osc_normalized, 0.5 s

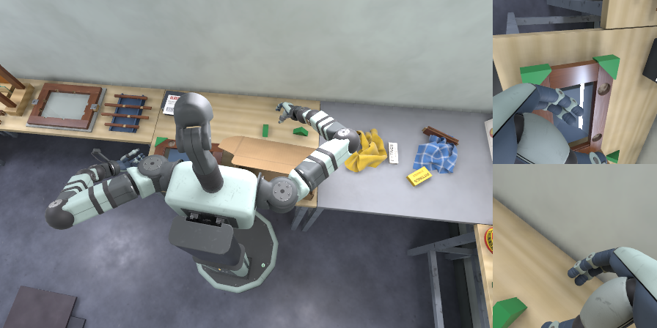R 567 -148 124, -9 43 -90, 97 26 3, 55, tips 12 5 104, 20 73 106, 6 73 106, -9 34 56. L 224 417 209, 80 -59 -1, 0 -2 100, 44, tips 13 -11 104, 20 -68 105, 5 -68 105, -8 -34 55. Base. Camera -220 -195 1397, 37 11 -92, 19 -98 -4

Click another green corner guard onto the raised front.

[-0.072, -0.671, -0.043, 0.096, 0.048, -0.379, -0.37, 0.000, 0.000, 0.000, 0.000, 0.000, 0.000, 0.000, 0.000, 0.000, 0.000, 0.000, 0.000, -0.002, -0.006, 0.003, 0.000, 0.000, 0.000, -0.10, 0.000, 0.000, 0.000, 0.000, 0.000, 0.000, 0.000, 0.000, 0.000, 0.000, 0.000, 0.000, 0.000, 0.000, 0.000]
